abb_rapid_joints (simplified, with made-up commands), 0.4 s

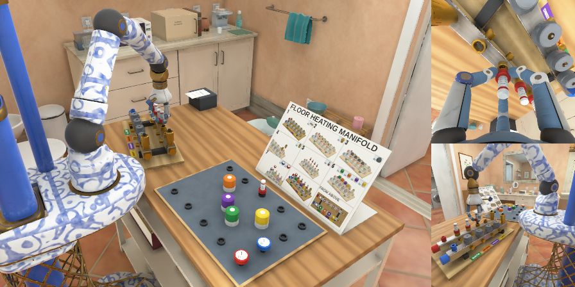R joints -39 30 -3 103 3 47 -61, 428 278 121, -1 2 -100, -9 100 2, 22, tips 0 -19 146, 16 9 146, -17 10 147. Torso joints 593. Base. Camera -97 -944 801, 47 71 -52, 84 -54 1
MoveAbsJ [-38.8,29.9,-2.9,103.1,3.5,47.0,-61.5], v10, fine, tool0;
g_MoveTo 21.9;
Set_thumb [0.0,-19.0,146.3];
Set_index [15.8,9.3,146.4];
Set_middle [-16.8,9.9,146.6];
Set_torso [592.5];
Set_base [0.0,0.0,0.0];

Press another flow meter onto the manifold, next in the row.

MoveAbsJ [-38.7,31.2,-2.8,103.9,3.7,44.5,-61.2], v40, fine, tool0;
g_MoveTo 7.4;
Set_thumb [0.0,-5.9,139.9];
Set_index [-0.8,0.9,137.4];
Set_middle [-0.5,-0.8,137.5];
Set_base [0.0,0.2,0.0];
